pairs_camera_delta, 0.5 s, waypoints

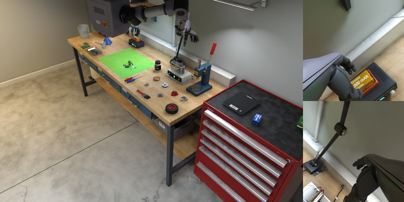R 313 -486 1980, 3 79 61, 69 -46 56, 96, tips 15 -12 123, 26 105 124, 5 106 125, -16 106 122, -40 102 103. L -174 -733 2611, 3 79 62, -83 36 -43, 51, tips 15 -13 125, 23 -79 125, 5 -79 126, -14 -79 122, -34 -77 110. Base. Camera 1152, -3 -79 -61

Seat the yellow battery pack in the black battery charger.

R: position x=+0 y=+0 z=+0 | L: position x=-80 y=-1 z=-65 rotation rx=-0.2 ry=-0.4 rz=-0.2 grip=+28 thumb thumb_x=+0 thumb_y=+13 thumb_z=+0 index index_x=+1 index_y=-14 index_z=+0 middle middle_x=+0 middle_y=-15 middle_z=+0 ring ring_x=-1 ring_y=-15 ring_z=-1 little little_x=-3 little_y=-17 little_z=-2
